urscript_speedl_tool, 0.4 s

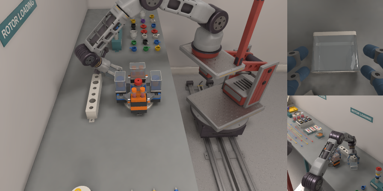R -181 738 1004, 32 76 56, 86 0 -50, 82, tips 18 -48 146, 18 51 147, -18 50 147, -18 -51 147. Base. Camera 785, 0 68 73, 100 0 0

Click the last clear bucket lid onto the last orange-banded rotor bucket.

speedl(in_tool([0.000, 0.000, 0.045, 0.00, 0.00, 0.00]), a=5)
rq_move(146)
set_thumb([0.000, 0.013, 0.000])
set_index([0.000, -0.035, -0.003])
set_middle([0.000, -0.033, -0.003])
set_ring([0.000, 0.034, -0.003])
set_base([0.000, 0.000, 0.000])
